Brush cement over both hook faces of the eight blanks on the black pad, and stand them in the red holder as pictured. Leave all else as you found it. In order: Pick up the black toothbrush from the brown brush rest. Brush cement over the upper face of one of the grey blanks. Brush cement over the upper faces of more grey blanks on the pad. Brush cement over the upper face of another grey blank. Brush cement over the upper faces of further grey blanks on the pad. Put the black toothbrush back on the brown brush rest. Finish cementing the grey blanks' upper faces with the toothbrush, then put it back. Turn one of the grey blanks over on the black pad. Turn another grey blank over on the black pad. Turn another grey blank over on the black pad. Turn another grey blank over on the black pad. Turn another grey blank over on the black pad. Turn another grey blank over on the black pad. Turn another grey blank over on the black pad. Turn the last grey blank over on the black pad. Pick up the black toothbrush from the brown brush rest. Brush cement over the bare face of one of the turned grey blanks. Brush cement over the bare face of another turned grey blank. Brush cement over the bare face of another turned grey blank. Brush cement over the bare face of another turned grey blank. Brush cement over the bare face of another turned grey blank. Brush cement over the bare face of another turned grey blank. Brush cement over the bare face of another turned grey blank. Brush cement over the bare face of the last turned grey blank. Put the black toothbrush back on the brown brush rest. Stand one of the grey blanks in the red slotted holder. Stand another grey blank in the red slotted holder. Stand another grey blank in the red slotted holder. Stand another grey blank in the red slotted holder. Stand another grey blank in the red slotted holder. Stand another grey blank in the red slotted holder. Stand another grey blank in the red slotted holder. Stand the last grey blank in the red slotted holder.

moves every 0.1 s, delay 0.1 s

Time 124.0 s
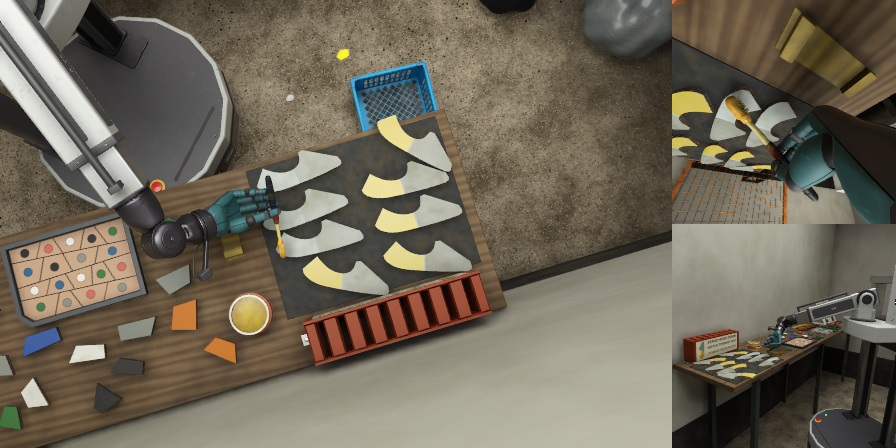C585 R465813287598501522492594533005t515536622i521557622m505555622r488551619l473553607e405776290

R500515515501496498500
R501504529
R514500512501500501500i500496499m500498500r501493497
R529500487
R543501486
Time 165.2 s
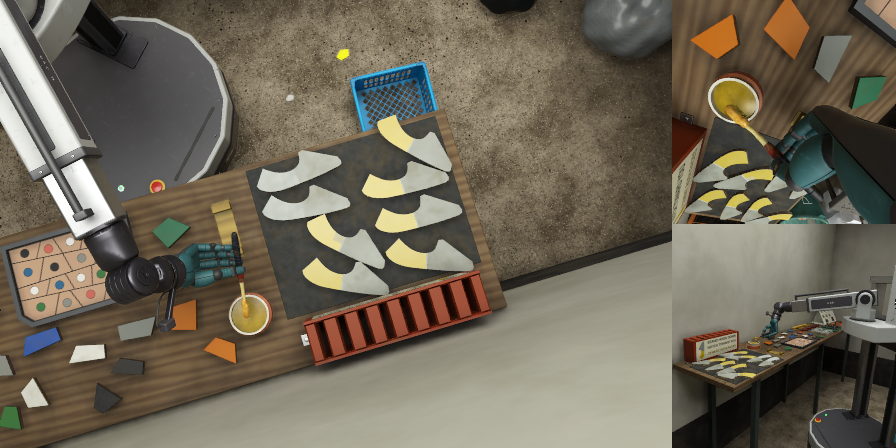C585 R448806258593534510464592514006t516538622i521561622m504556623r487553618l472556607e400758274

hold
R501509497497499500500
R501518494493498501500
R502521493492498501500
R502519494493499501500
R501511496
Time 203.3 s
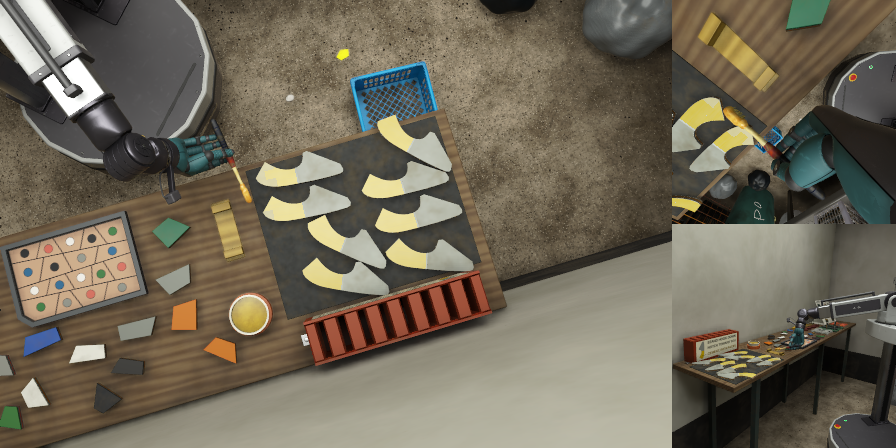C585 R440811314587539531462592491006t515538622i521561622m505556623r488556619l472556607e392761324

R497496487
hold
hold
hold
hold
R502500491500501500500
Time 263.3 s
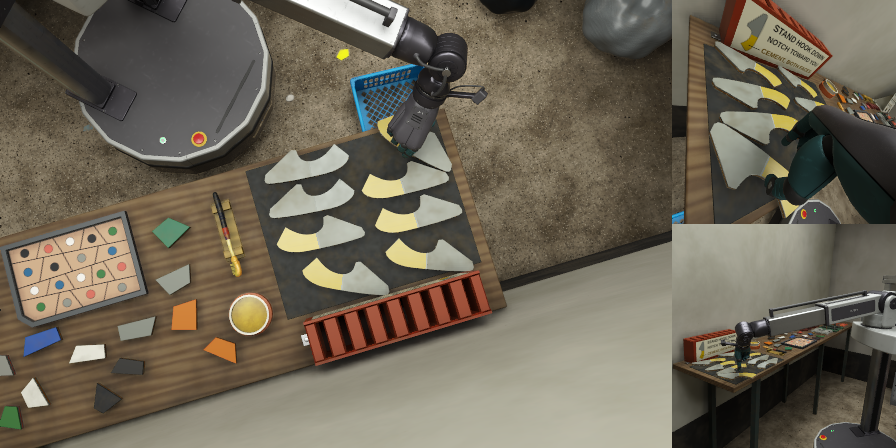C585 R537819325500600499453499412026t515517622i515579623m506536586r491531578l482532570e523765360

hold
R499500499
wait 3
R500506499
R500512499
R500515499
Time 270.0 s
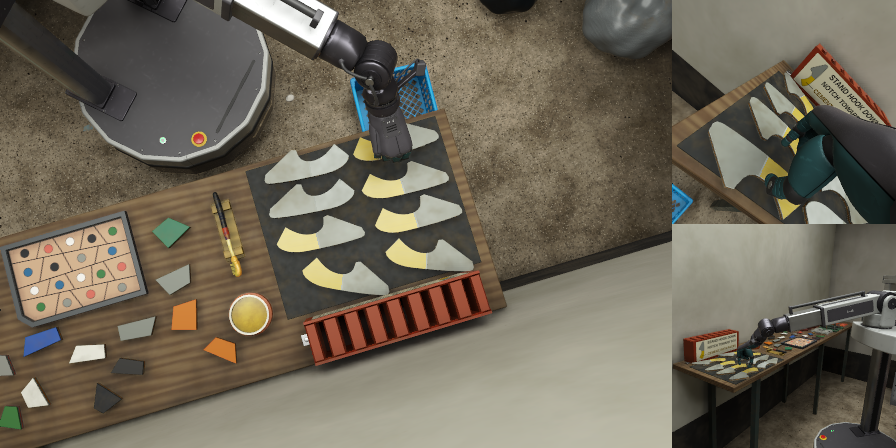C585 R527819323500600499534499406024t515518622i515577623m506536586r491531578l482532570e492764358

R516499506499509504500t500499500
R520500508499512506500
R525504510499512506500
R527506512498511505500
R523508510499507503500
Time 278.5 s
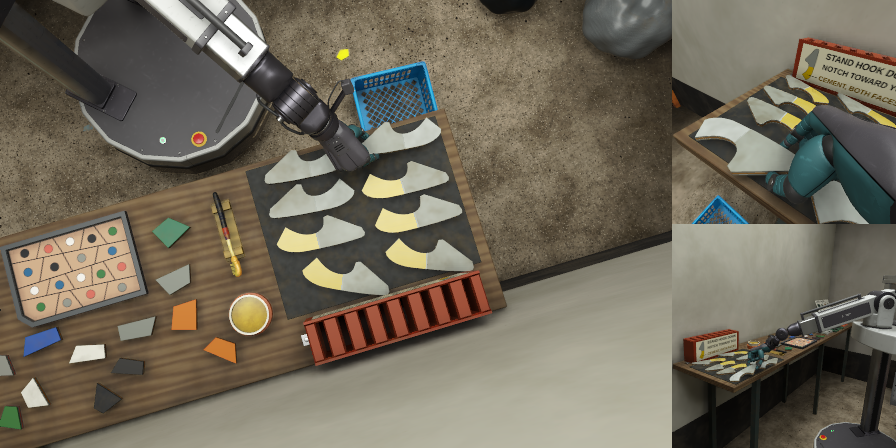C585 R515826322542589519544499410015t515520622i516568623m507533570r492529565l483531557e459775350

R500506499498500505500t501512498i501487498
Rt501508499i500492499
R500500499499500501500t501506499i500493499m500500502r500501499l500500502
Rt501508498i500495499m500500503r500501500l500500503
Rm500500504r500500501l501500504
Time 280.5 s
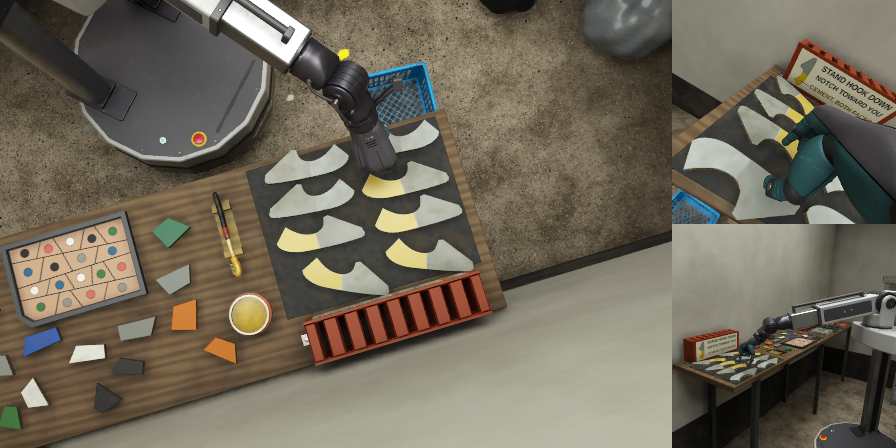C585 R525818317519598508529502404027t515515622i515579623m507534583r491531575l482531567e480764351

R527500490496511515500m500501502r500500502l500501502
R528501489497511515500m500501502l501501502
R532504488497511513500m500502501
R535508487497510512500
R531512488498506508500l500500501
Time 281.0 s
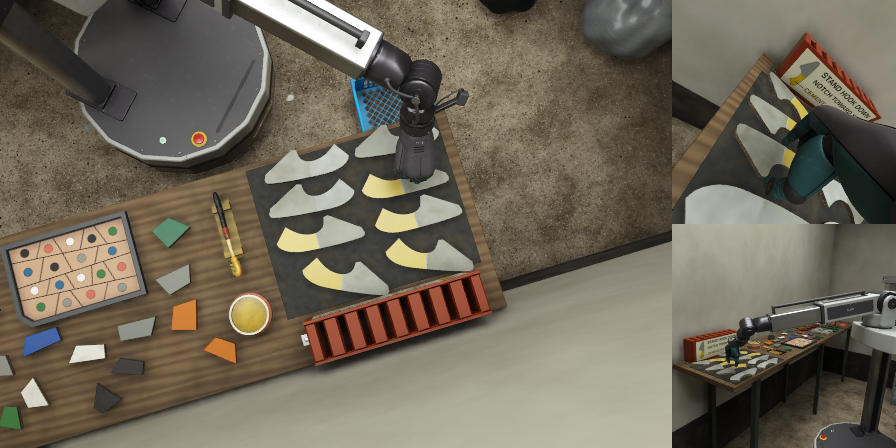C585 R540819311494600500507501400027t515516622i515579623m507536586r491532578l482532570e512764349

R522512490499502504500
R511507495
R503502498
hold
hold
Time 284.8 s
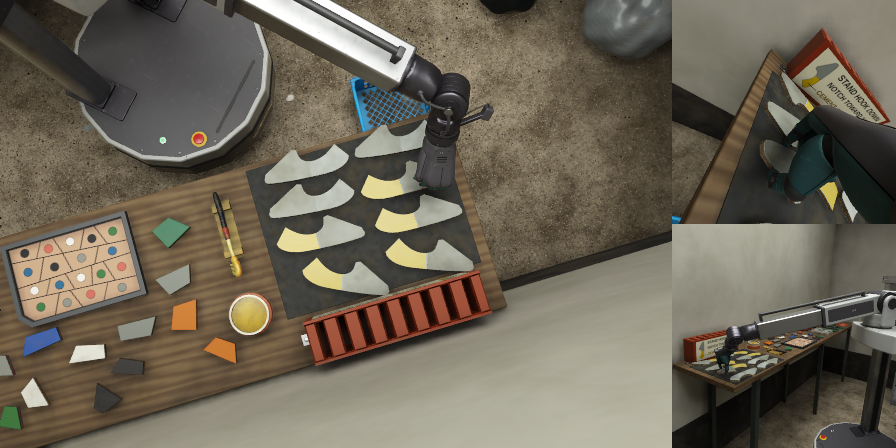C585 R548825308491600500503500400014t515524622i515573623m507533578r492529570l484530561e526772346

R487455504500500489500t501506499i501494500m500499496r500500496l500501499
R487451503501500488500t501508498i501492499m500500497
R491451503502499486500t501509498i501490499m500500498r500500497l500501500
R497453502502498484500t501511497i501489498m500501498r500500497l500501499
R501464502502498483500t501512497i501488498m500500498r500500496
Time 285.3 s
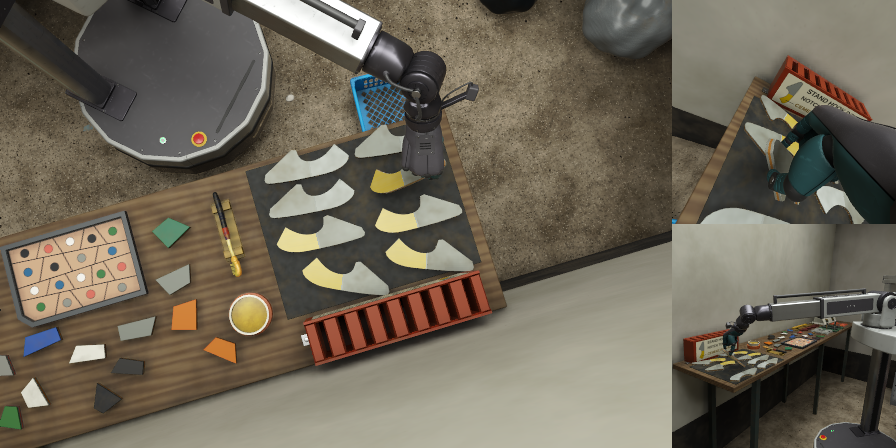C585 R544798311517599502505501400014t515523622i516573623m507532572r492529566l483531558e508748348

R501476501503497482500t501514497i501487498m500500498
R499487500504496483500i501486498l501500500
R498494500504495483500m500500499l501500500
R498497500504495483500
R498498500504496483500
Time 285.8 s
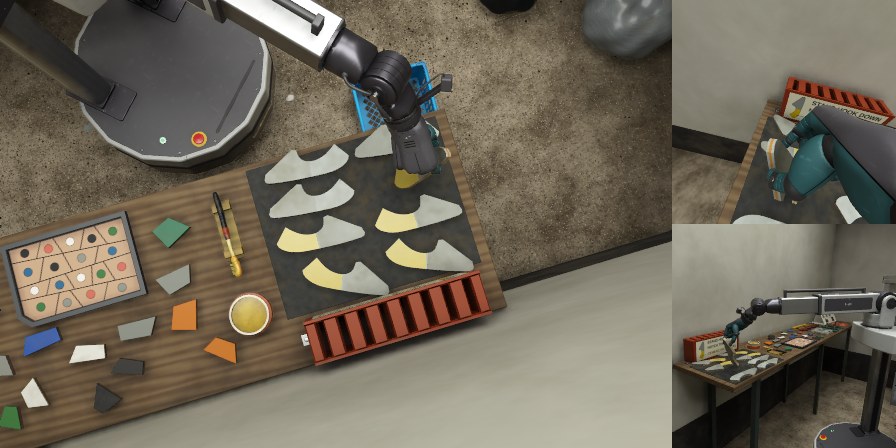C585 R544791312544589509512504401014t515524622i515573623m507532570r492529564l483531557e495745347

R497499500504496483500
R497500500504495484500
R498500500504495484500
R498499500504495483500
R498500500505495483500
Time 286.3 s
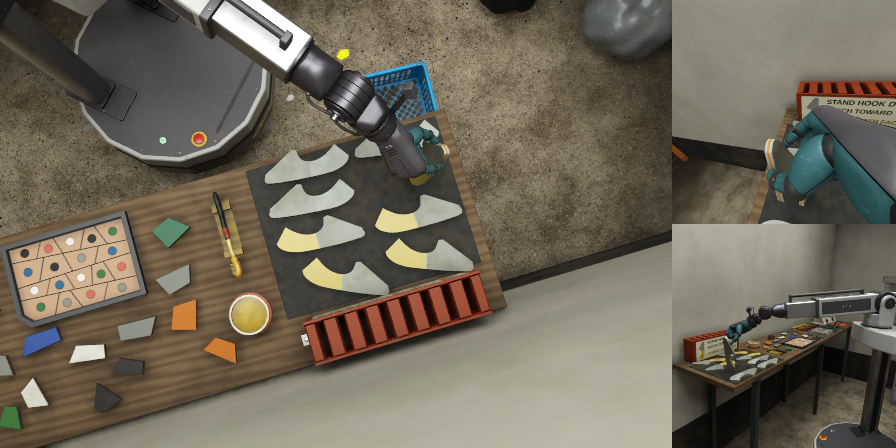C585 R544789312568570521523506403014t515524622i515573623m507532570r492529564l483531557e482751343

R498499500505495483500
R499500500504495483500
R499500500504495483500
R499500500504495483500
R499499500505495483500
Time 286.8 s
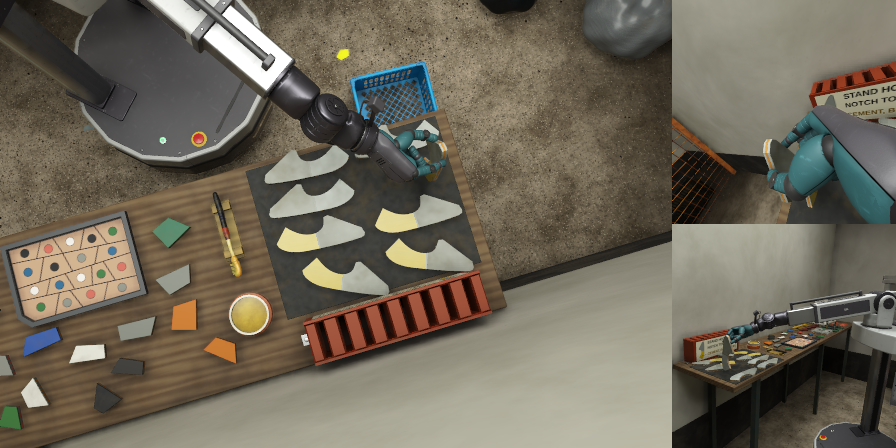C585 R544789313584544532534505406014t515524622i515573623m507532570r492529564l483531557e472762338

R500498500504495483500
R500499499504496483500
R500499499504496485500
R500499500503497489500
R500500500501498493500
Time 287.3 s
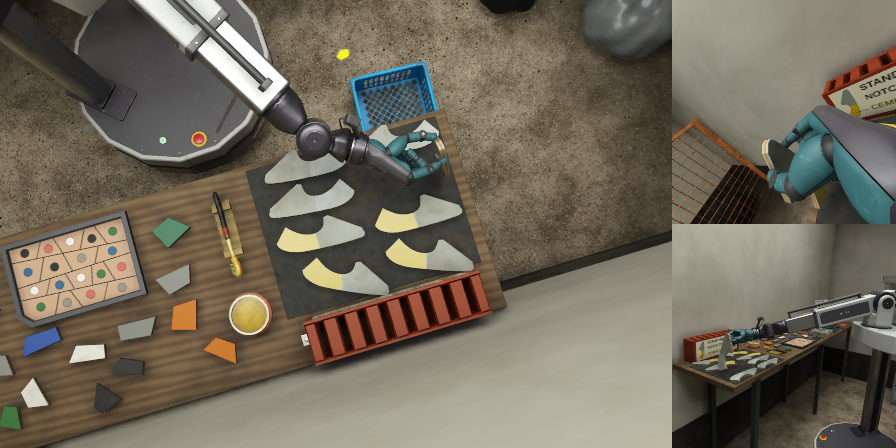C585 R544787313589517542542501409014t515524622i515573623m507532570r492529564l483531557e469774334

hold
R500499499
hold
hold
R501506502501501500500
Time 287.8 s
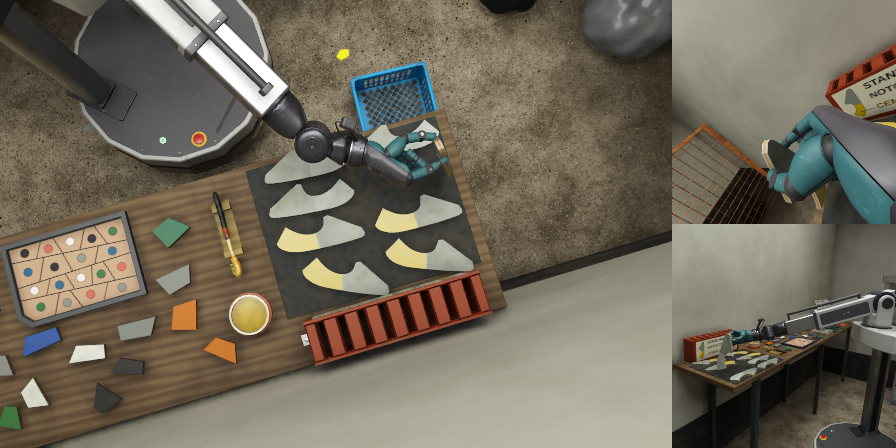C585 R543787314589513543543499410014t515524622i515573623m507532570r492529564l483531557e468777333

R503514505502502501500
R497519503501502502500
R487520497500501503500
R480516492497500507500
R478512490494500513500
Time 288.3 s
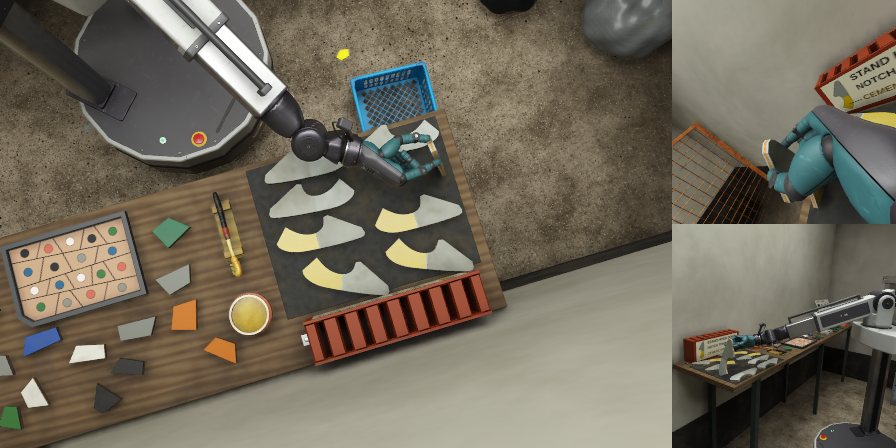C585 R540795314590516541541501409014t516524622i515573623m507532570r492529564l483531557e467782334

R479512490492500516500t499515496i501487498
R482513489492500517500
R483514490492500517500
R484515491492500517500
R485517492492500517500
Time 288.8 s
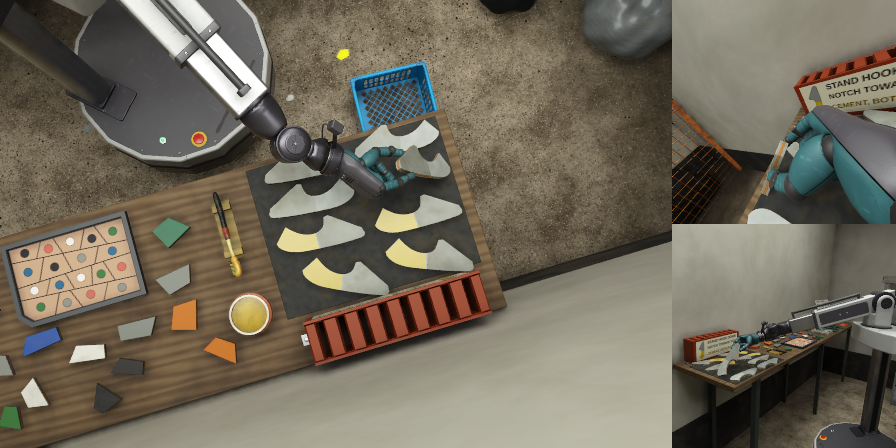C585 R529803308581546536541500409014t514524622i516572623m507532570r492529564l483531557e459776332

R486518492492500517500
R488519493492500517500
R489521494492500517500
R491522495492500517500
R493523496492500517500
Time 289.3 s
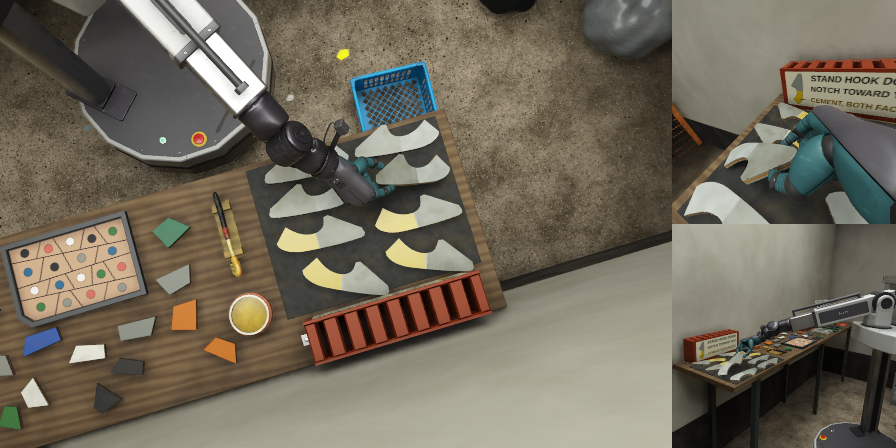C585 R521814304563573527541499409013t514524622i515572623m507532570r492529564l483531557e459773332

R494524497491499517500t503514496
R496524498491499516500
R498521498493500514500
R499516498495500511500
R499509499497500507500
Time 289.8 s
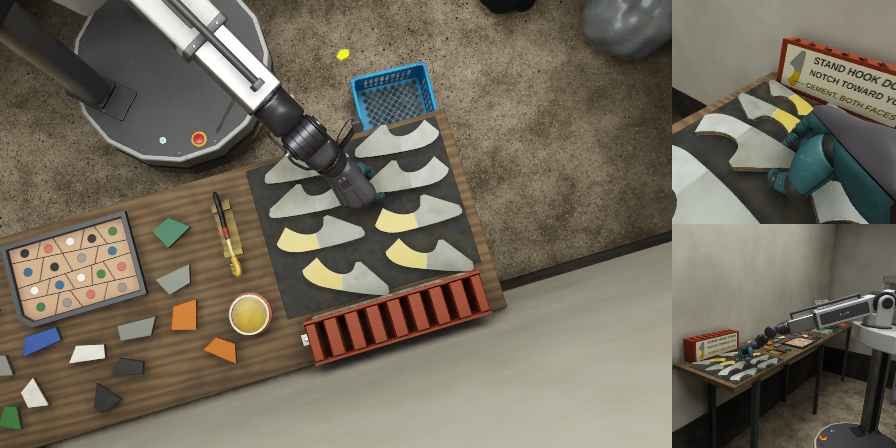C585 R518827303540590516541497409013t515525622i515572623m507532570r492529564l483531557e465776334

Rt501511497i501489499
Rt501507498i501493499
Rt501505499i501494500m500500502r499501499l501500502
Ri500494499m500500503r499501500l500500502
Rt500503500i500497500m500500501l500500501
R499500499t500501500i500500499m500500498r500499499l500500499
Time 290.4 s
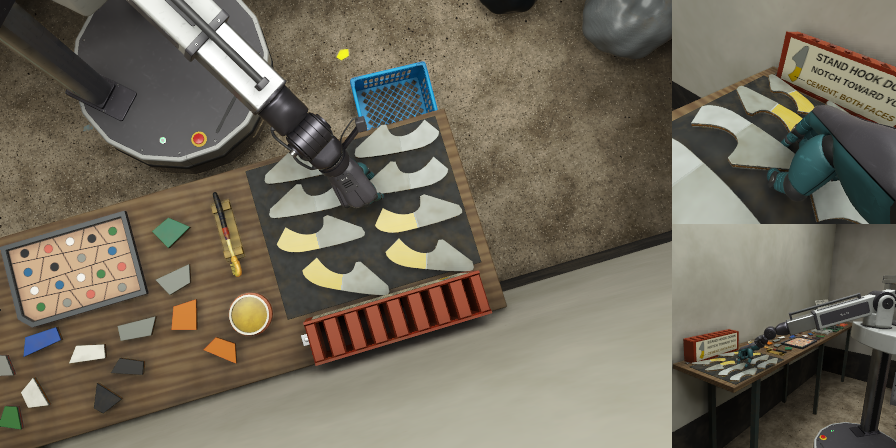C585 R517828302536592514541497409013t515524622i516573623m507532572r492529565l483531557e467777335

R498500499t500500499i500501500m500500498
R498501499
R498500499t500499500i500501500
R498500500t500498500i500501500
R499494499t500494500i500505500m500500502r500500502l501500502
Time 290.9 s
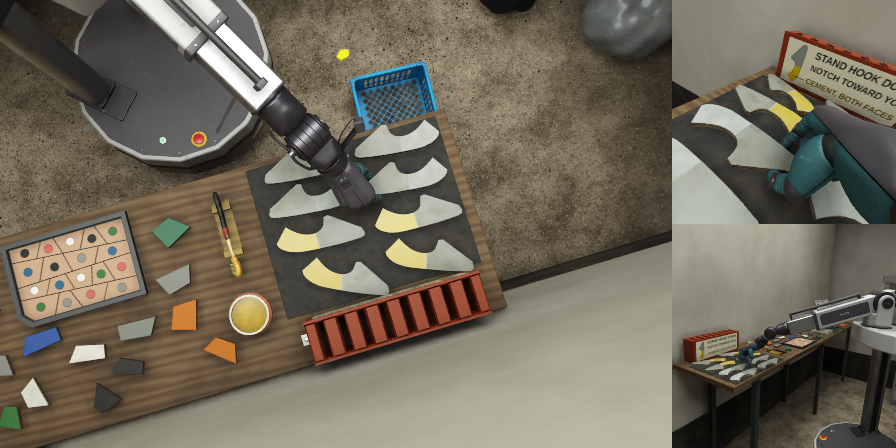C585 R516828302536592514541497409015t515523621i515575623m507532570r492528564l482531556e466777335

R501483498t500493500m500501508r500501506l500501505
R501477495499502503500m499502511l500500506
R498477490499506508500i500501500m499502510r499503506l500501509
R496484486498509512500m499503508r499502507l500501506
R494493485497511513500m500501503r499501506l500502504
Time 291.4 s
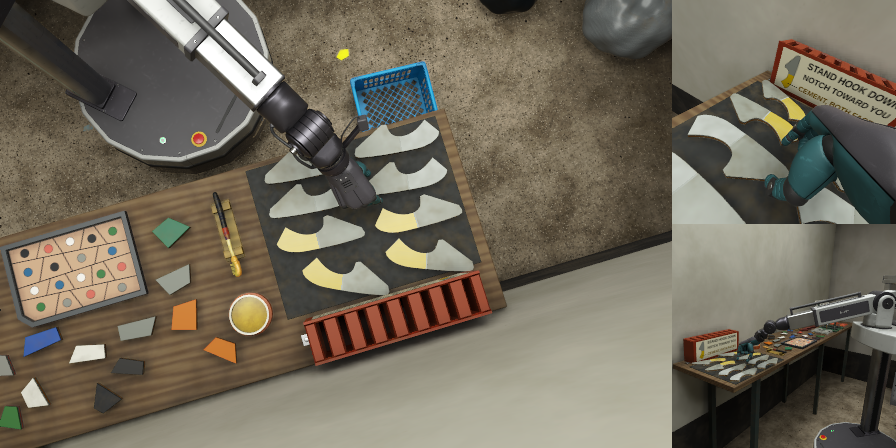C585 R516820300532594512538499407026t515516622i515579623m506534581r492530571l482531563e468768334

R493498485497511514500m500501503r500500504l500501502
R493500484497511514500m500501502l500501502
R493501484497511514500m500501502l500500504
R493501484498511515500
R491503480498511515500
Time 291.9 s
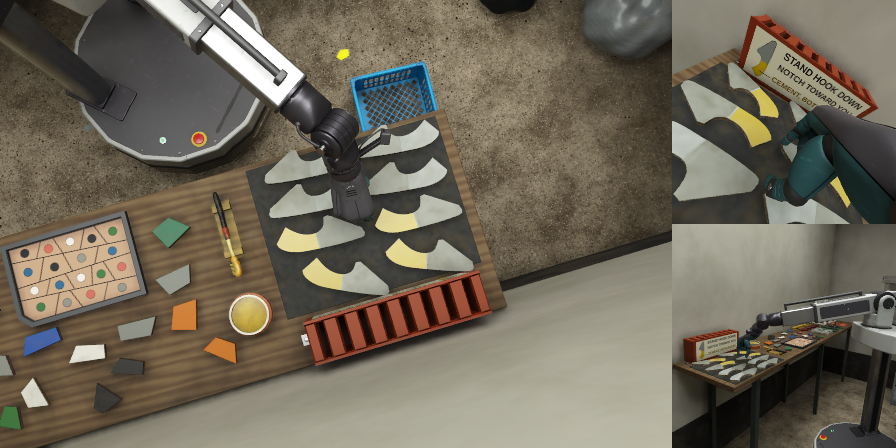C585 R511818291509600502518501402027t515516622i515580623m506536586r491531578l482533569e478764332

R489507476497511514500
R488510476498508511500
R489511480499504506500
R492509486
hold
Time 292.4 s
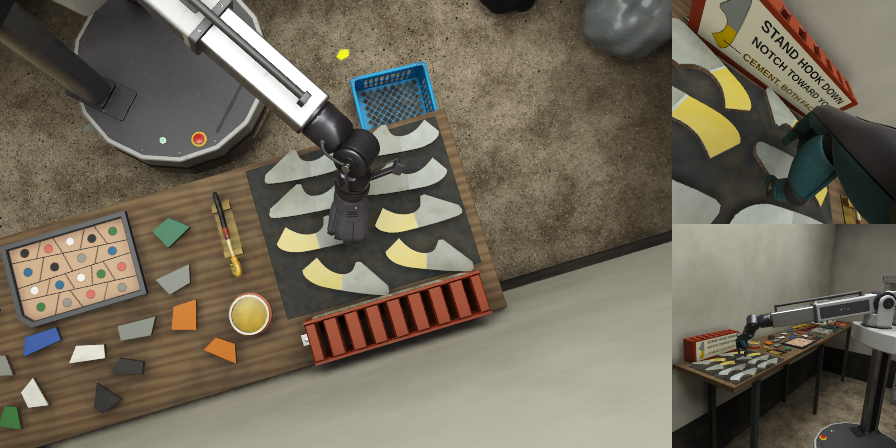C585 R504822279488599499501500400027t515516622i515580623m506536586r492531578l482532570e486767322

hold
hold
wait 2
R500501500
hold
hold
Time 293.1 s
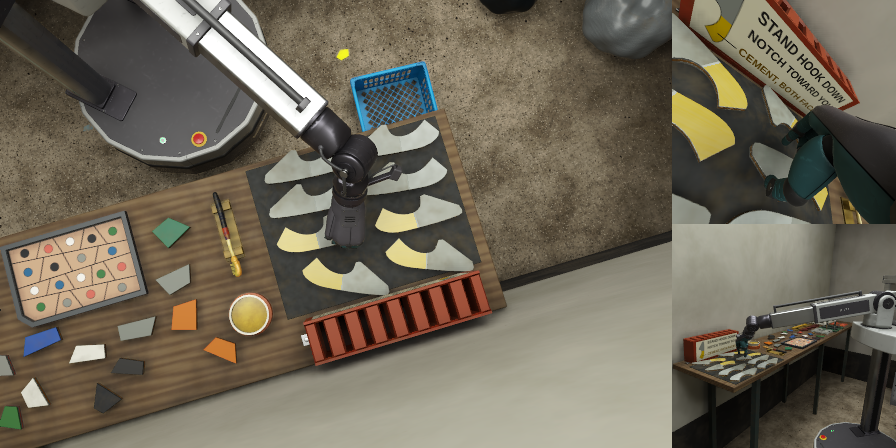C585 R503822278488599499502499400027t515516622i515580623m506536586r492531578l482532570e486768322

R501501500
R502507500
R502513500
R501515499
R500513499
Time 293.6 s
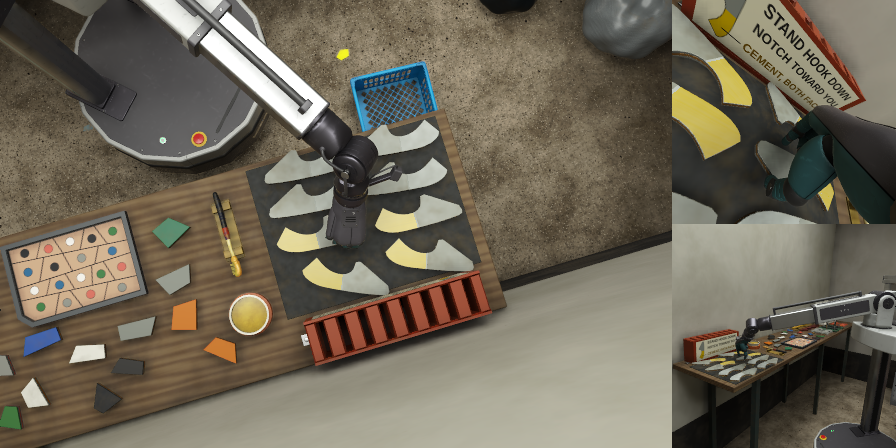C585 R504827279488599499501499400027t515516622i515580623m506536586r492531578l482532570e487772322

R500508500
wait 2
Rt500500501
hold
Rt500503501i499497500
hold
R500501499i500498500
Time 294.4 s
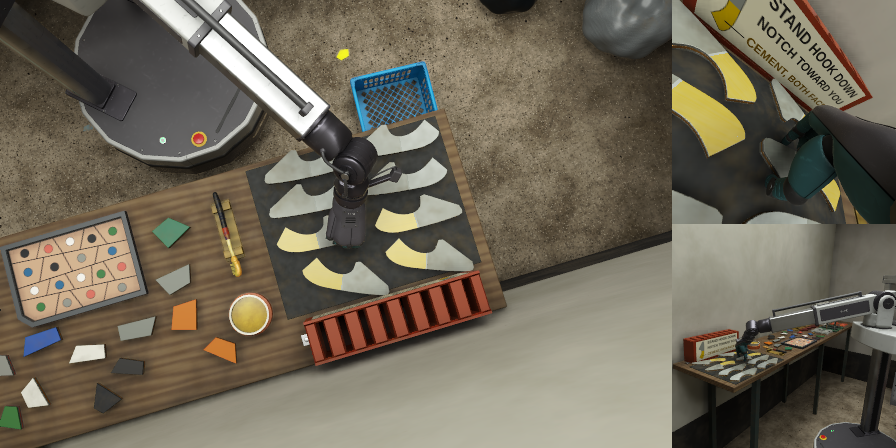C585 R504829279488599500502500400026t515517622i515579623m506536586r492531578l482532570e487773322

Rt500503500
hold
Rt501499500i500497500
Ri500493500
Ri500492500
Rt500499500i500492500
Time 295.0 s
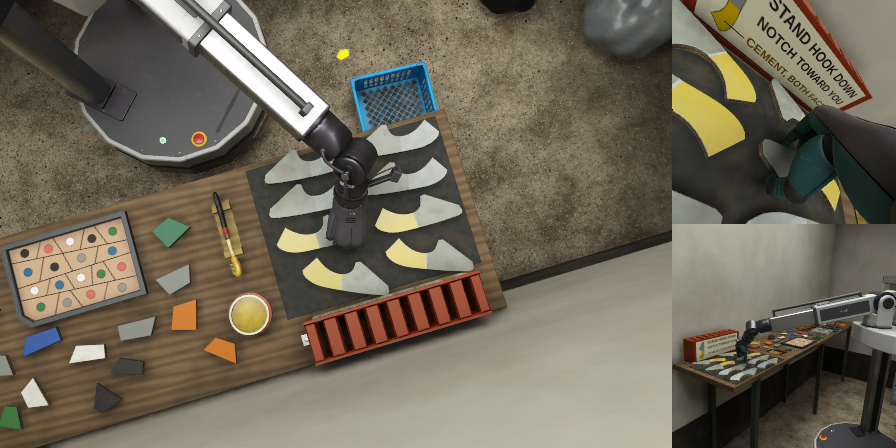C585 R504828279488599500501500400024t515517622i515574623m506536586r492531578l482532570e487773322

Ri500492499
Rt500503500i500496500
Rt501509499i501492499m500500499r500500498l500500499
Rt501514497i502488498m500498496r500499496l501499496
R500500500t501516496i502486497
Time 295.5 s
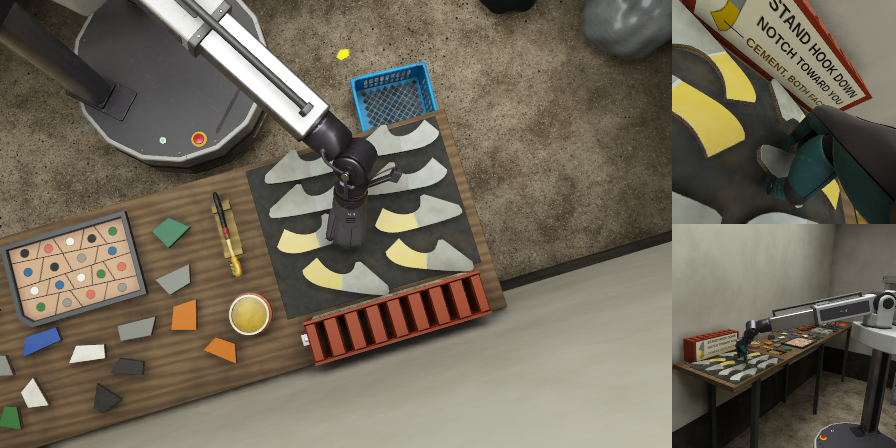C585 R504829279488599500502500400019t515517622i515567623m506536585r492531577l482532569e487773322

R499494500500500499500t502517497i502485497m500498496r500499496l502499496
R496485500500500497500t501514498i501487498m500498496r500499496l502500496
R491471502500500494500t501509499i501491499m500499496r500499496l501500496
R488459504500500491500t501508499i501493499m500499496r500499496l501499496
R487451504500500488500t501511498i501492499m500499496r500499496l500500497
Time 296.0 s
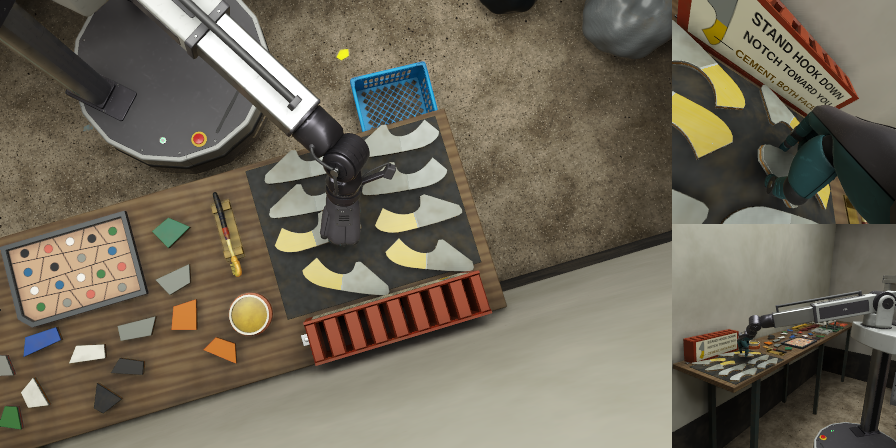C585 R501819279495600499502500400018t515517622i515566623m506533579r492529572l484531562e482767323

R489450504500500486500t501512498i501491499m501499496r500499496l500500497
R495452503501499484500t500514497i501490498m501499496r500499496
R500458503502498483500t500515497i501488498m500500496r500500496l500500498
R501470501503497483500t501516496i502486497m500500497
R501483501504496483500i502485497m500500497r500500497
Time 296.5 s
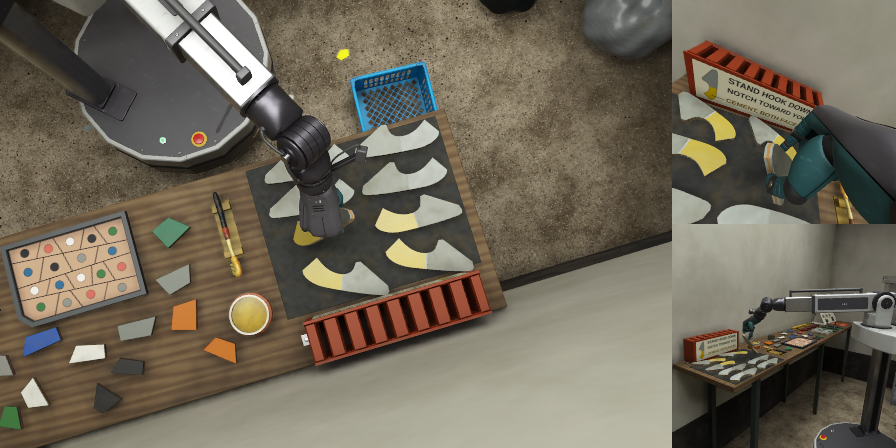C585 R499793282526596503504501400017t515518622i515567623m507532573r492528566l483531558e463745326

R500491500504496483500m500500497r500500497
R499495500504495483500t501515497l501500500
R498498499504495483500
R497499499504495483500
R498500500504495482500
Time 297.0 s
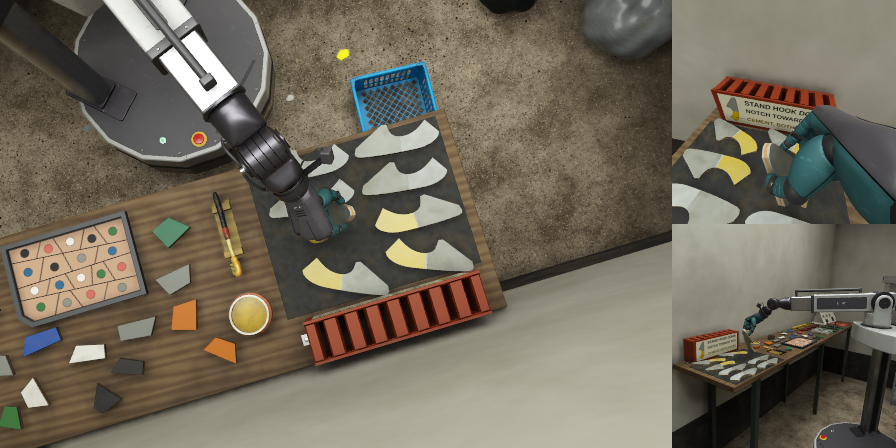C585 R499790282552584512514506401016t515518622i515567623m507532570r492528565l483531557e452746323

R499500500504495483500
R498500499504495483500
R498500499504495482500
R499499500504495483500
R500499500504495483500
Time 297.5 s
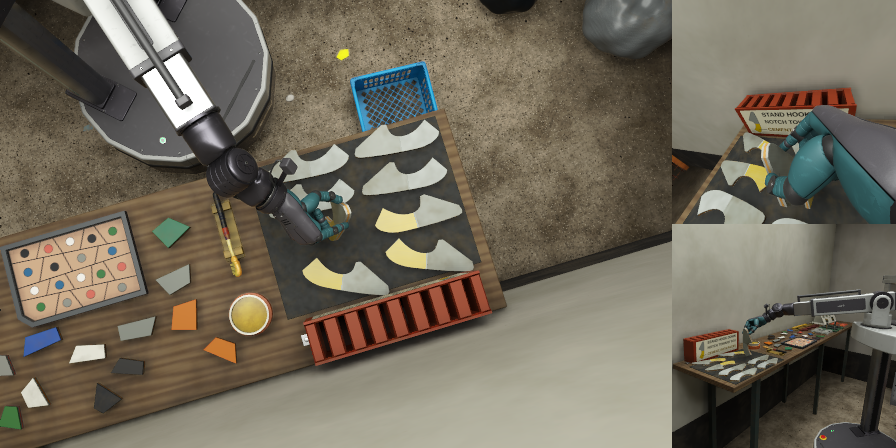C585 R499789282575562523525506403016t515518622i515567623m507532570r492528565l483531557e440755318

R500500500505495483500
R500500499505495482500
R499500499504496483500
R499499500504495483500
R500499500504495483500
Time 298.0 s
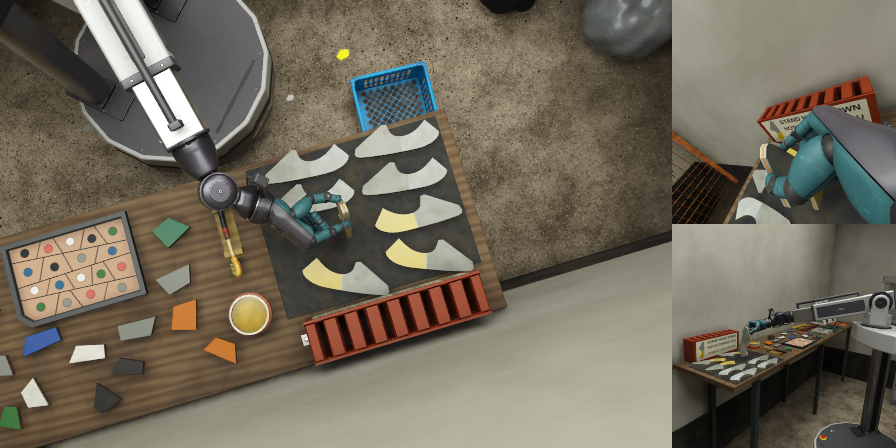C585 R499788283587534535536504407016t515518622i515567623m507532570r492528565l483531557e433766313

R500500499504496484500
R501500500503496487500
R501501500502497491500
R500500499501499495500
R500500500
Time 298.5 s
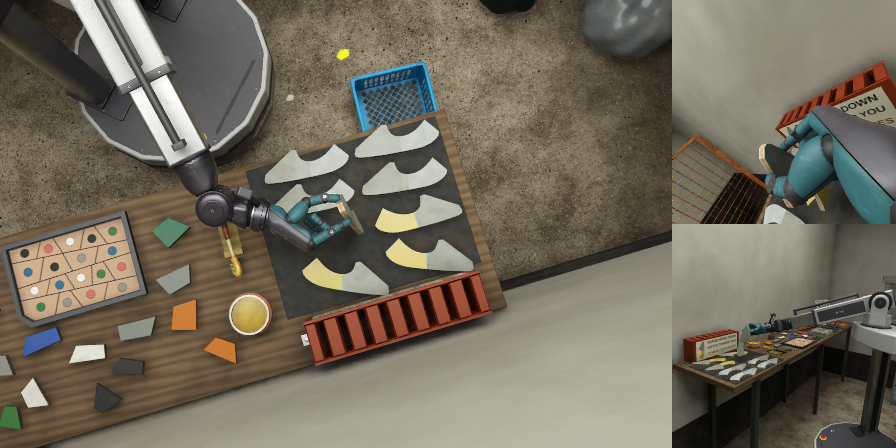C585 R499787283590511542542499409016t515518622i515567623m507532570r492528565l483531557e431778308

hold
hold
R503510503501498500500
R504519505501497500500
R498522502500497501500
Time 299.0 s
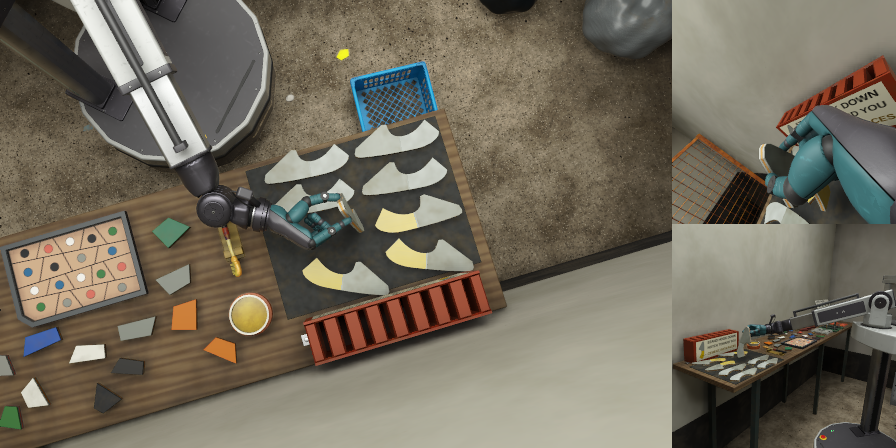C585 R499790284589510544544500410016t515518622i515567623m507532570r492528565l483531557e431779308

R489520497499497503500
R482515491496498508500
R480513488492499514500
R481513488491500517500t498516497r500501498
R483512489491500518500
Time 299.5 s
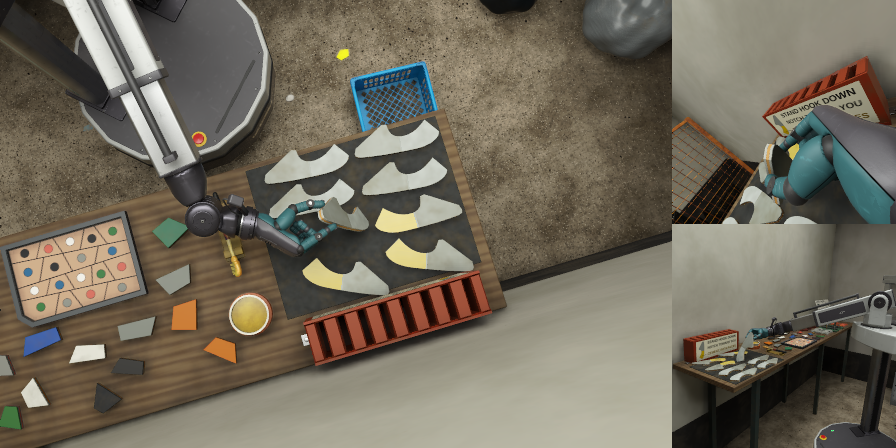C585 R491799281585526545547499412017t515517622i516566623m507532570r492528565l483531557e426783304

R483513490490500517500
R485515490490500517500t502517497
R486516492491500517500
R487517492491500517500
R489519493491500517500
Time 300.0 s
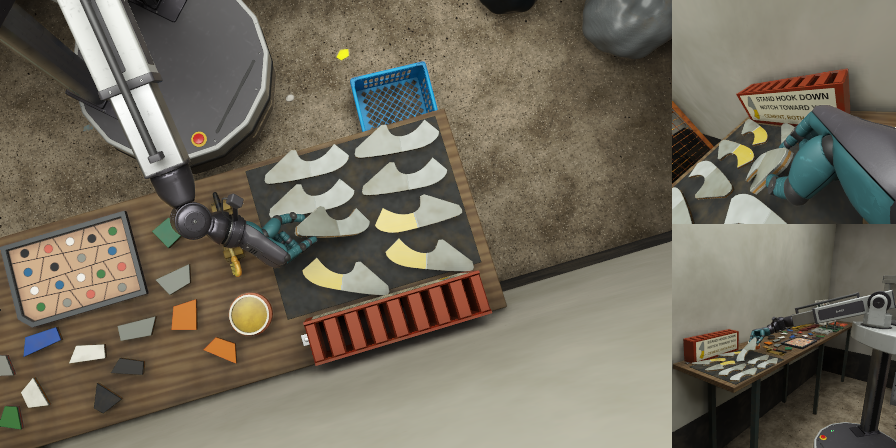C585 R481808275572558537547499412016t514518622i515566623m507532570r493529564l483531557e421776302

R491520494491500517500
R492522495490500517500
R494523496490500517500
R496523498491500517500
R498522499492500516500
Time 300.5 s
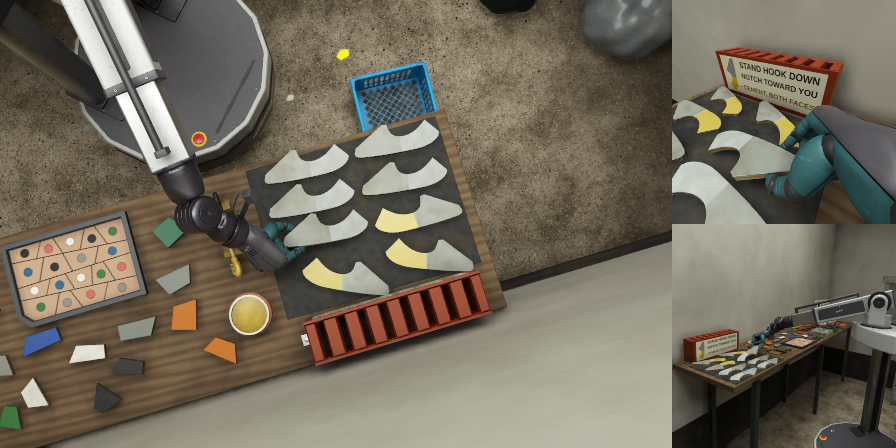C585 R476821272550583525547498412016t514518622i515566623m507532570r493529564l483531557e424775304

R499518499493500513500
R499513499495500509500
R500507500498500505500t502513497i502488498
Rt501508499i501492499
Rt501507499i501493499m500500502r499500499l500500502
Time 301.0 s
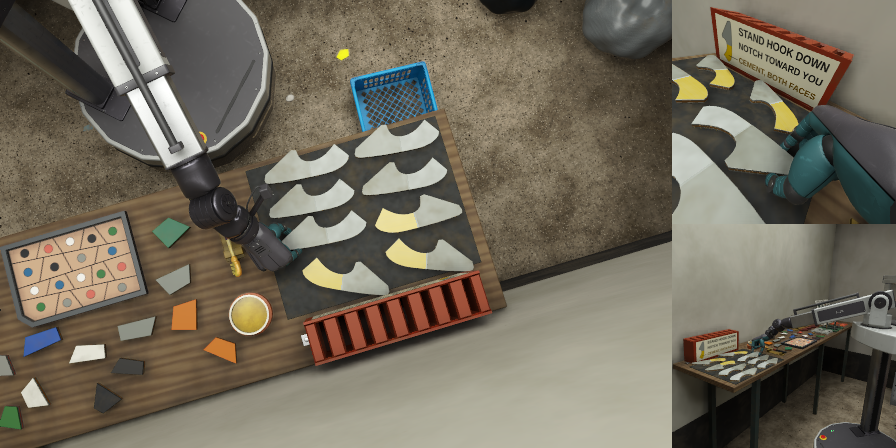C585 R474828271535592517548498412016t515519622i515566623m507532570r493529564l483531557e430777307

Ri501494499m500500503r499501501l500500503
Rt500506499i500496499l500500502
R500501500t500502500i500498500m500500499r500500499l501500500
R499501500t500499500i499500500l501500499
R498501499i500501500m500500498
R498501499t499499500
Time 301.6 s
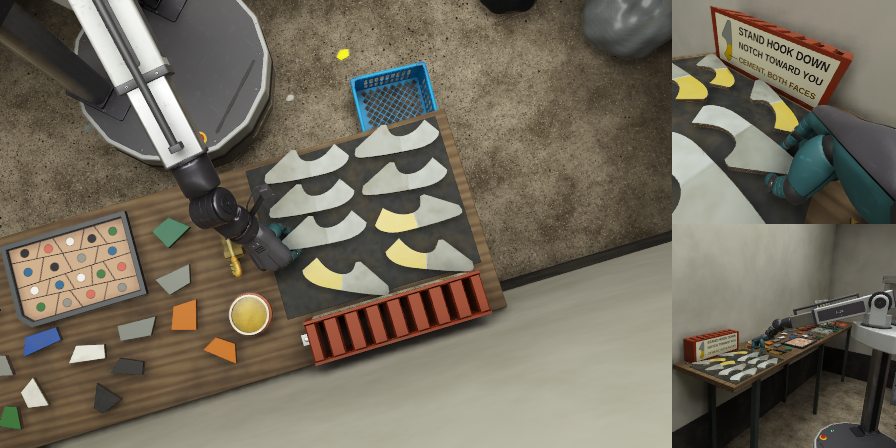C585 R474829271535592517548498412017t516518622i515567623m507532571r492529565l483531557e430777307

R498500500t499498500i500501500
R499499500t498496500i500503500
R500494499t498492500i500508500m500500503r500500503l500500503
R502488500t499494500i500511500m500499507l500500505
R503480500t500499500i500508500m499502510r499501509l499501510
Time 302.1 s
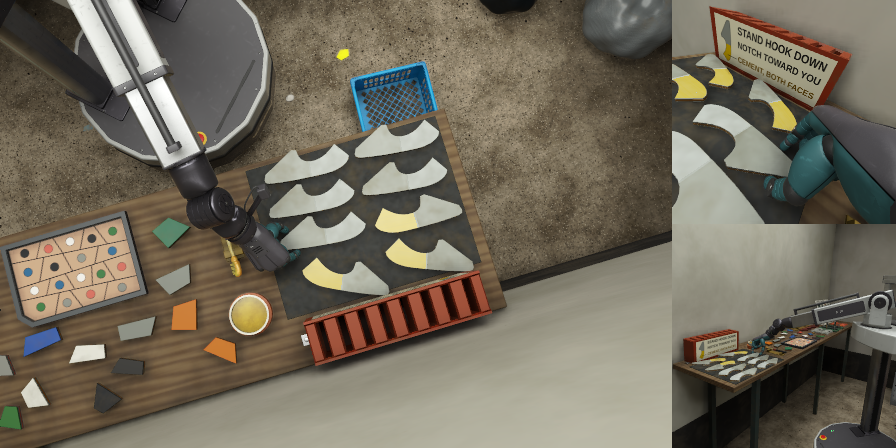C585 R473828271535592517548498412023t515513622i515571623m507532571r492529566l483531557e429776307

R504476500t501503500m499502506l500501506
R503480500m499503508r499502506
R503485500t500503500m500503507r500501503l500501502
R502492500t500503500m500501504r500501503l500501502
R501498500m500501503l500501505
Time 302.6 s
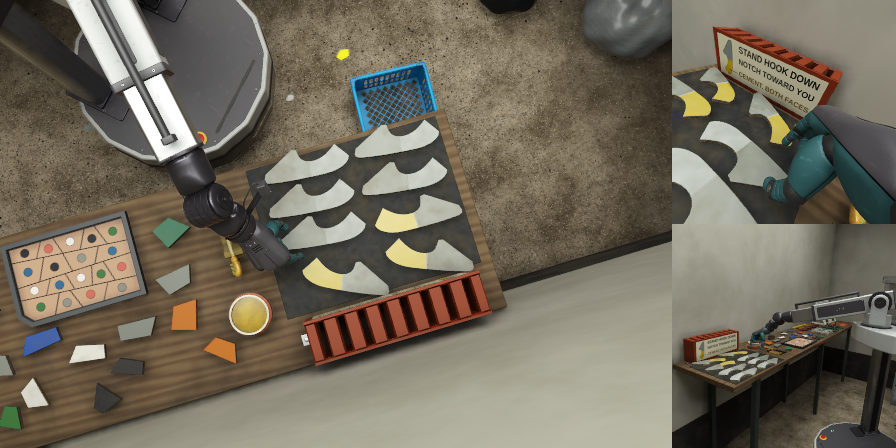C585 R474817271535592517548498412028t515514622i515579623m506535584r491531575l482532566e430767308

hold
Rm500501501l500500502
Rl500500501 B501500500
Rl500500501 B509499500
B523498500
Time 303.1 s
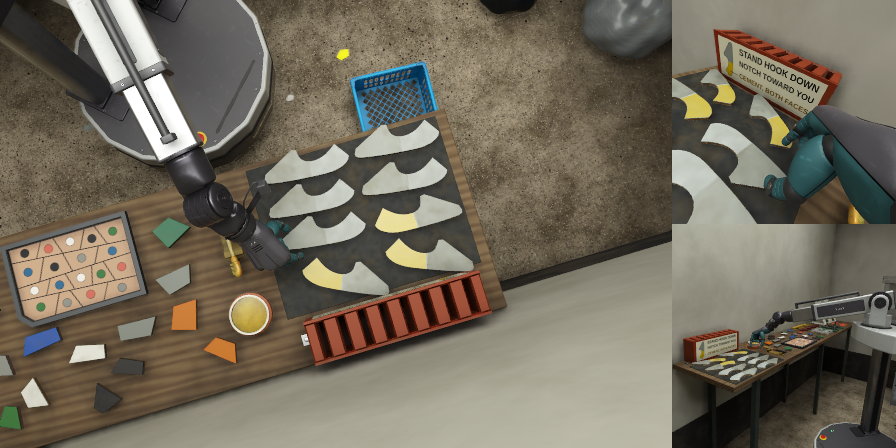C585 R474817271535592517548498412027t515516622i515579623m506536586r491531578l482532570e430767308

B537496500
R504503498500500501500 B546495500
R501501499 B549495501
B545495501
B535496500
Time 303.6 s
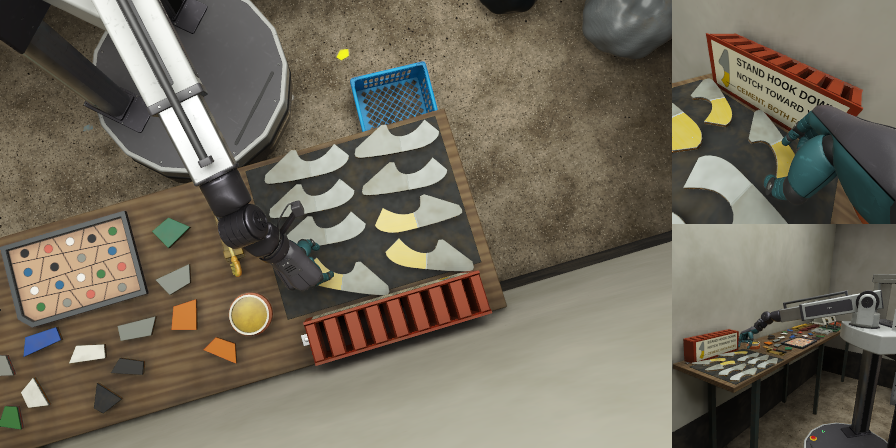C585 R492817261535592517548498412027t515516622i515579623m506536586r491531578l482532570e447767297

B521498500
hold
hold
hold
hold
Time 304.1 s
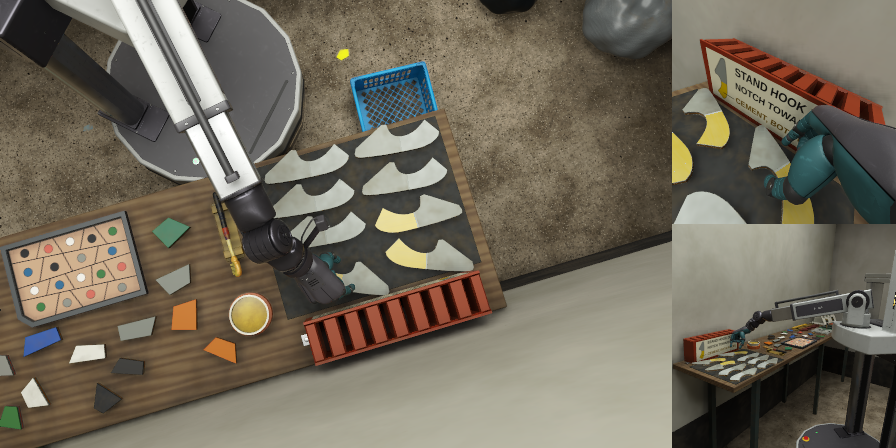C585 R500817256535592517548498412027t515516622i515579623m506536586r491531578l482532570e455767292

hold
R502501500500503502500t500496500i500504500
R503500500499506504500t500493500i500507500
R505500500499510507500t500492500i500508500
R507501500498512508500
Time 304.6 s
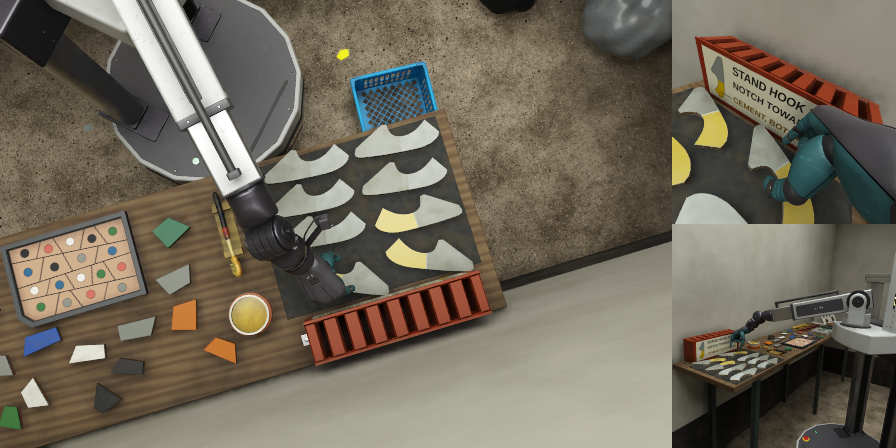C585 R500817255532594514542499409034t515511622i515584623m506536586r491531578l482532570e460765294

R508501500498513509500
R508501500498514510500
R508501499498515510500
R508501499497514509500
R508501499497514509500
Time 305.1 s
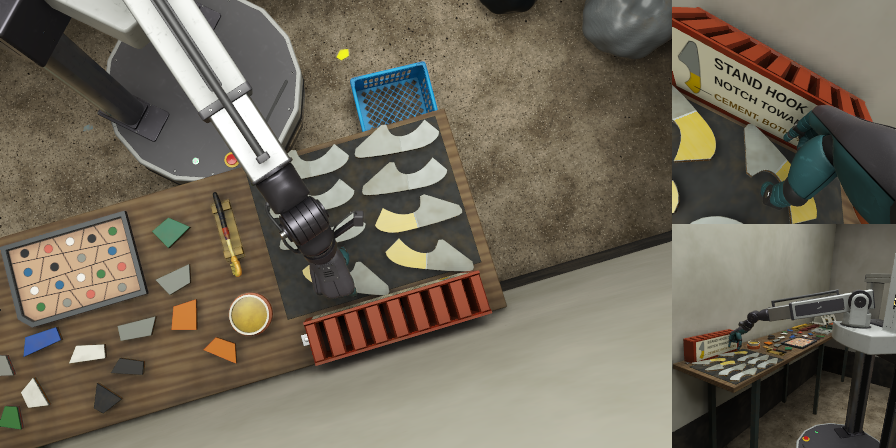C585 R504817255518598504517501401040t515508622i515588622m506536587r491531578l482532570e474764300

R509502499498515510500
R510504498498514510500
R512506498498513509500
R512508498498510507500
R511509498499506504500
